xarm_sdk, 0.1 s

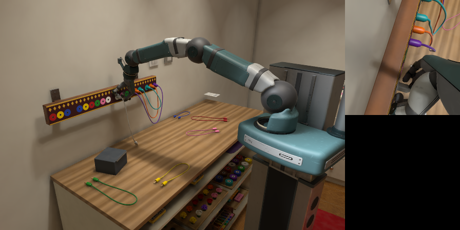R 305 -730 1103, 66 -34 -66, -72 -7 -69, 17, tips 17 25 106, 17 69 107, 6 44 72. Base. Camera 848 430 1506, -57 -73 -37, -79 61 0
arm.set_servo_cartesian([305.1, -729.5, 1102.5, -134.0, -17.1, -101.5])
arm.set_gripper_position(147)
arm.move_thumb(16.8, 24.8, 106.1)
arm.move_index(17.5, 69.0, 107.3)
arm.move_middle(6.0, 43.8, 71.8)
base.move(0.0, 0.0, 0.0)

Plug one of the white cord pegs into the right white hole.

arm.set_servo_cartesian([302.8, -727.8, 1103.4, -134.0, -17.0, -101.5])
arm.set_gripper_position(148)
arm.move_thumb(16.7, 25.0, 106.1)
arm.move_index(17.5, 69.0, 107.2)
arm.move_middle(6.0, 43.8, 74.8)
